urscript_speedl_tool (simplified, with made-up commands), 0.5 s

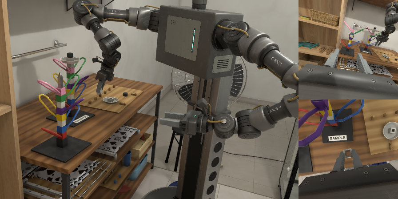R -225 521 1498, -30 94 17, 30 -7 95, 23. L 93 435 982, -94 8 33, 33 0 94, 54. Base. Camera 703, 3 35 94, 100 -8 0

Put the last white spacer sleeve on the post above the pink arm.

right: speedl(in_tool([0.040, -0.158, -0.185, -0.04, 0.17, -0.02]), a=5)
right: rq_move(255)
left: speedl(in_tool([0.000, 0.000, 0.000, 0.00, 0.00, 0.00]), a=5)
left: rq_move(130)
set_base([0.000, 0.000, 0.000])
